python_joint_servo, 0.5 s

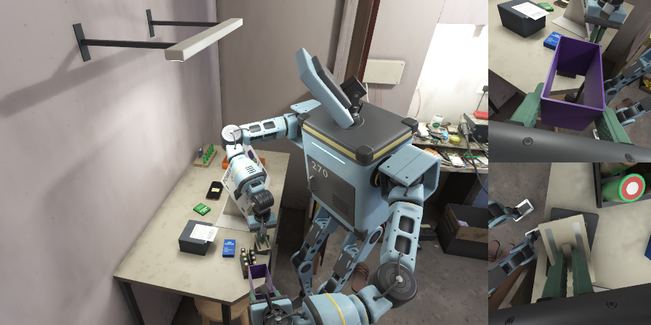R joints 102 20 -117 110 78 -64 19, 363 -62 35, -1 2 -100, 96 -28 -1, 9. L joints 80 38 -71 56 -48 88 -99, 530 207 143, -27 -82 -50, -95 32 -1, 59. Torso joints 487. Base. Camera 833 641 973, -40 -73 -55, -87 49 -1
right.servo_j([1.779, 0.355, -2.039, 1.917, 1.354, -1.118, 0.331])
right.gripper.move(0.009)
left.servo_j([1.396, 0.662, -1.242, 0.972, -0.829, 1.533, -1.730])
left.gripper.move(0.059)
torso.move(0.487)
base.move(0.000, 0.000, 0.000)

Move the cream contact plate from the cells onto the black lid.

right.servo_j([1.757, 0.376, -2.040, 1.934, 1.321, -1.119, 0.460])
right.gripper.move(0.024)
left.gripper.move(0.050)
